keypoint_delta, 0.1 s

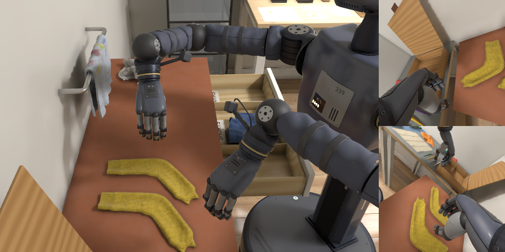R -80 628 752, 0 100 0, 16 0 -99, 30, tips 15 24 124, 21 69 125, 4 70 125, -13 70 122, -28 71 109. L 74 628 508, 0 100 0, 79 0 61, 29, tips 15 -25 124, 21 -69 125, 4 -69 125, -13 -70 121, -28 -72 109. Base. Camera 1550, 0 63 77, 100 0 0

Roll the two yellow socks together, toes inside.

R501500499499500504500500495t500500500i500500500m500500500r500500500l500500500 L501500500495500496503500502t500500500i500500500m500500500l500500500 B511500448
